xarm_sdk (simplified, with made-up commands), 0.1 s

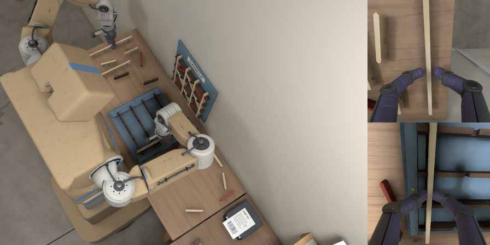R 307 -105 912, 0 6 -100, 3 100 6, 2, tips 0 -8 145, 0 10 146. L 367 439 894, 0 0 -100, 2 100 0, 15, tips 0 16 145, 0 -15 146. Base. Camera -25 -498 2444, 28 25 -93, 83 -55 10
right.set_servo_cartesian([307.2, -104.6, 911.6, 176.7, -0.3, 178.5])
right.set_gripper_position(11)
right.move_thumb(0.0, -7.8, 145.4)
right.move_index(0.0, 10.4, 146.1)
left.set_servo_cartesian([366.7, 438.6, 893.8, -179.9, 0.1, 179.0])
left.set_gripper_position(102)
left.move_thumb(0.0, 16.5, 145.4)
left.move_index(0.0, -15.3, 146.4)
base.move(0.0, 0.0, 0.0)

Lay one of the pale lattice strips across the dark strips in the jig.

right.set_servo_cartesian([307.4, -104.5, 906.4, 176.7, -0.2, 178.5])
right.set_gripper_position(0)
right.move_thumb(0.0, 11.8, 134.4)
right.move_index(0.0, -19.6, 128.9)
left.set_servo_cartesian([366.9, 438.7, 888.9, -179.8, 0.1, 179.0])
left.set_gripper_position(101)
left.move_index(0.0, -15.2, 146.3)
base.move(0.1, 0.0, 0.0)
